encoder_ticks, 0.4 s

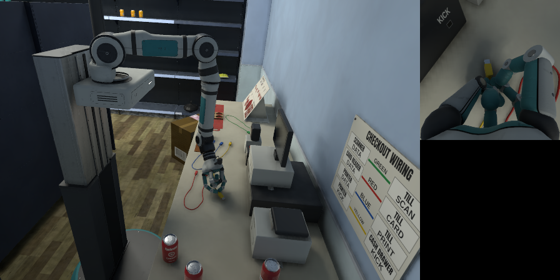R joints -18 81 101 76 -45 148, 507 -34 30, 35 -61 -71, -79 21 -57, 27, tips 0 27 103, 25 -8 108, 1 12 137, 16 -21 73, -11 3 135. Torso joints 981. Base. Camera 507 -940 760, -5 88 -46, 99 9 5
1840,2971,3201,2914,1531,3727,27,0,27,103,25,-8,108,1,12,137,16,-21,73,-11,3,135,981,0,0,2048

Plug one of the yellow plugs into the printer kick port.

1841,2994,3179,2911,1531,3728,30,0,32,90,25,-9,109,-11,5,128,13,-19,88,3,7,123,981,0,0,2048
